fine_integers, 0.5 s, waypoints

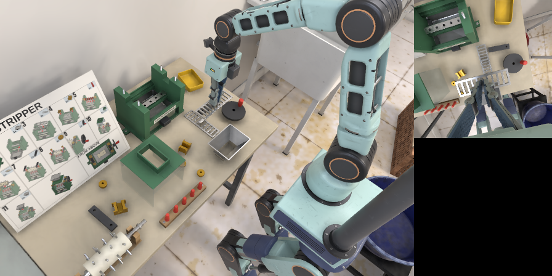R 460 -3 959, -1 0 -100, -1 -100 0, 7. Base. Camera 69 656 1749, 31 -52 -80, -75 -65 13
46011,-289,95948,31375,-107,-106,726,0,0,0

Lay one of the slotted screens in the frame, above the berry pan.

56014,11123,99482,31454,-7,-91,45,10,-2,-2
